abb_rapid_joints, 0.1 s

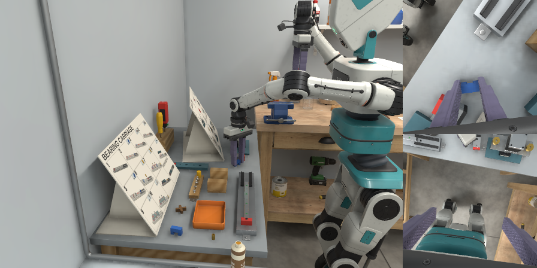R joints 141 20 -92 98 -41 98 -100, 302 -37 387, 0 0 -100, 0 -100 0, 128. L joints 100 2 -127 62 -62 64 4, 544 33 23, 0 0 -100, 73 68 0, 33. Torso joints 386. Base. Camera 566 1322 623, 10 -93 -34, -99 -10 -2
T_ROB_R: MoveAbsJ [140.6,19.6,-92.4,97.5,-40.7,97.7,-99.6], vmax, fine, tool0;
T_ROB_R: g_MoveTo 128.0;
T_ROB_L: MoveAbsJ [100.2,1.6,-126.6,62.4,-61.8,64.4,4.0], vmax, fine, tool0;
T_ROB_L: g_MoveTo 32.7;
Set_torso [385.8];
Set_base [0.0,0.0,0.0];

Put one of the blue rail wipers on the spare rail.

T_ROB_L: MoveAbsJ [102.6,2.5,-125.7,63.9,-61.0,66.1,5.1], vmax, fine, tool0;
T_ROB_L: g_MoveTo 23.1;
